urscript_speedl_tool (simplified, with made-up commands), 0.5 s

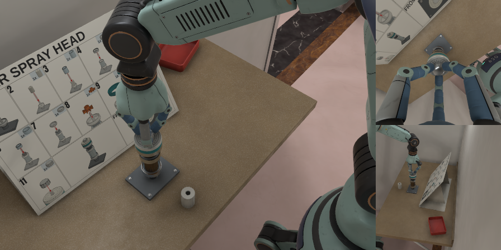R -79 617 462, 0 100 0, 91 0 -40, 19, tips 0 -18 146, 17 7 147, -13 9 145. Base. Camera 790, 0 79 61, 100 0 0

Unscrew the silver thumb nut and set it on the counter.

speedl(in_tool([0.000, 0.000, -0.008, 0.00, 0.00, -0.07]), a=5)
rq_move(248)
set_thumb([0.000, -0.007, 0.002])
set_index([0.007, 0.005, 0.006])
set_middle([-0.009, 0.002, 0.006])
set_base([0.000, 0.000, 0.000])
